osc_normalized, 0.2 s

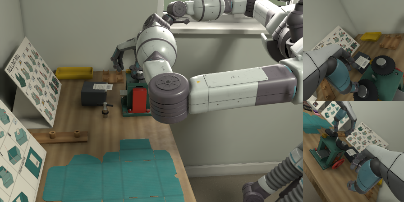R 649 -422 197, 11 9 -99, 76 63 14, 37, tips 21 29 153, 33 87 154, 9 86 154. L 734 -162 206, 8 -4 -100, -96 27 -9, 46, tips 17 -24 153, 33 -90 154, 9 -90 154. Base. Camera 504 1159 758, 8 -88 -47, -99 -11 5

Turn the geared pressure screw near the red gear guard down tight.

[0.000, 0.000, 0.000, 0.000, 0.000, 0.000, 0.37, 0.000, 0.000, 0.000, 0.000, 0.000, 0.000, 0.000, 0.000, 0.000, -0.086, -0.124, 0.001, 0.000, 0.000, 0.000, 0.29, 0.000, -0.006, 0.000, 0.000, 0.000, 0.000, 0.000, 0.000, 0.000, 0.000, 0.000, 0.000]
